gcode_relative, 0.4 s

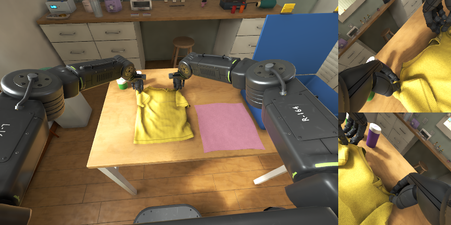R 683 -90 34, -15 3 -99, 97 21 -14, 0, tips 13 37 102, 17 48 105, 3 46 104, -10 42 102, -23 44 92. L 684 101 33, -15 -2 -99, -97 21 15, 0, tips 14 -36 103, 18 -48 106, 4 -46 105, -11 -42 102, -23 -43 92. Base. Camera 131 -6 540, 62 -5 -79, -8 -100 0

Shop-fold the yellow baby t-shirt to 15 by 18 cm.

T1 G91 G1 X5.9 Y0.3 Z-5.2
T2 G91 G1 X5.8 Y-0.6 Z-5.4
